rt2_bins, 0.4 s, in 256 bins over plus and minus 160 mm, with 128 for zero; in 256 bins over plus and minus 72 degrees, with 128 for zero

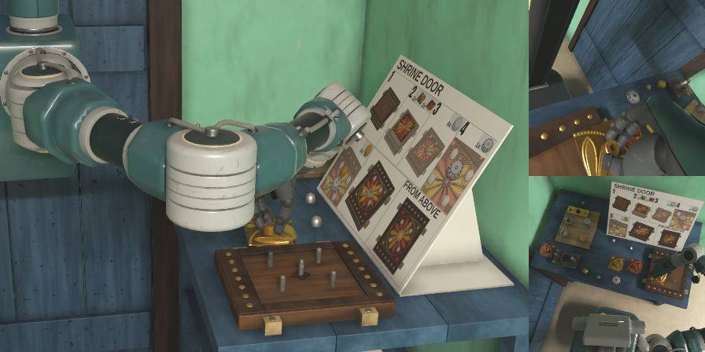R 382 -158 91, 1 1 -100, -51 86 0, 13, tips 16 33 124, 24 62 125, 5 60 125, -10 43 56, -22 42 51. Base. Camera 37 -1331 653, 25 89 -37, 97 -26 3

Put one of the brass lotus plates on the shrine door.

0 127 120 126 128 128 130 255 128 128 128 128 128 128 128 128 128 128 128 128 128 128 128 128 128 128
